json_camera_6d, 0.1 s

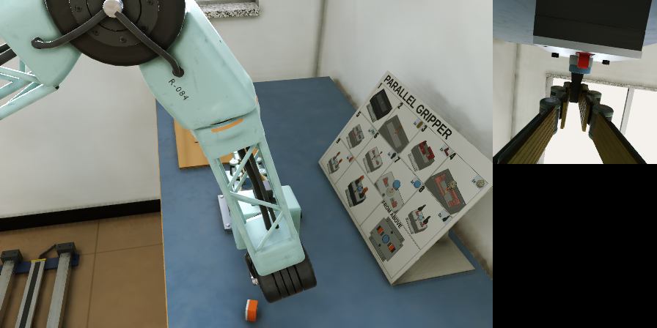R -6 -6 965, -19 -52 83, -98 11 -16, 15. Camera 710, 1 -80 -60
{"arm": {"position": [-0.006, -0.006, 0.965], "rotation": [0.008, 0.847, 0.532, -0.981, 0.110, -0.161], "gripper": 0.015}}

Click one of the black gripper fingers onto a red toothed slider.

{"arm": {"position": [-0.006, -0.002, 0.968], "rotation": [0.009, 0.849, 0.529, -0.981, 0.110, -0.159], "gripper": 0.000}}
